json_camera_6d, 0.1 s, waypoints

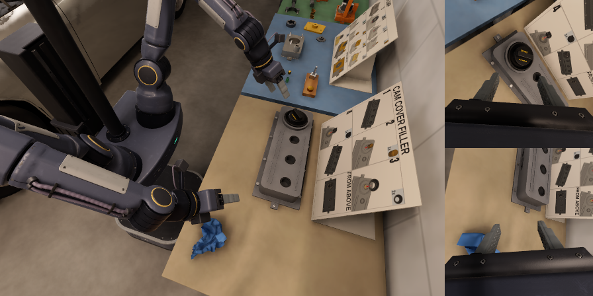R 3 140 612, 62 11 78, 77 -29 -57, 65. L 195 -197 796, 54 57 62, 42 46 -78, 68. Base. Camera 739, 0 -56 -83
{"right": {"position": [0.003, 0.140, 0.612], "rotation": [-0.166, -0.949, 0.267, 0.768, -0.294, -0.569], "gripper": 0.065}, "left": {"position": [0.195, -0.197, 0.796], "rotation": [0.733, -0.680, -0.012, 0.417, 0.463, -0.782], "gripper": 0.068}, "base": [0.000, 0.000, 0.000]}

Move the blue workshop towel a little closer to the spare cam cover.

{"right": {"position": [-0.006, 0.155, 0.613], "rotation": [0.096, -0.987, 0.127, 0.787, -0.002, -0.617], "gripper": 0.061}, "left": {"position": [0.195, -0.197, 0.796], "rotation": [0.733, -0.680, -0.012, 0.417, 0.463, -0.782], "gripper": 0.068}, "base": [0.000, 0.000, 0.000]}
